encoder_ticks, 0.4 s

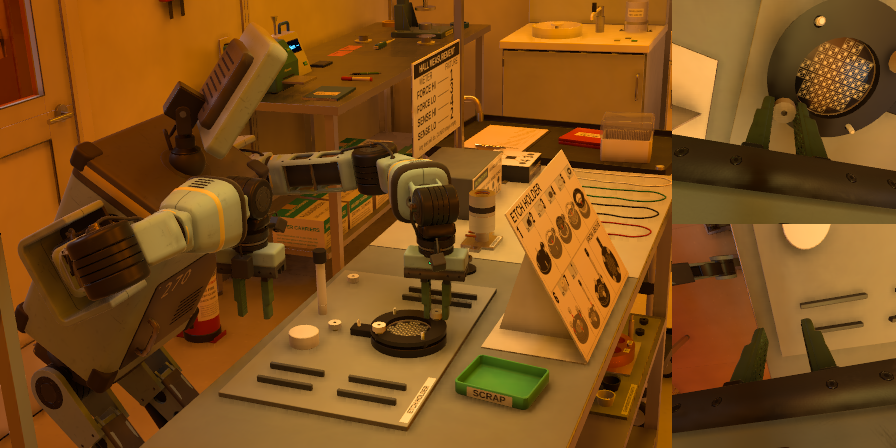R joints 148 44 -95 131 -66 88 -10, 355 -160 116, 1 0 -100, 100 10 1, 38. L joints 129 11 -93 64 -82 92 -28, 612 59 56, 0 -1 -100, -99 -16 0, 23. Torso joints 353. Base. Camera 1175 -1488 832, -42 84 -34, 90 43 -5
3735,2553,971,3544,1295,3054,1937,38,3513,2176,991,2778,1112,3093,1730,23,353,0,0,2048

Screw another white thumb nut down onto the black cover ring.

3735,2553,971,3544,1295,3053,1937,38,3498,2177,1018,2779,1088,3107,1111,18,354,0,0,2048
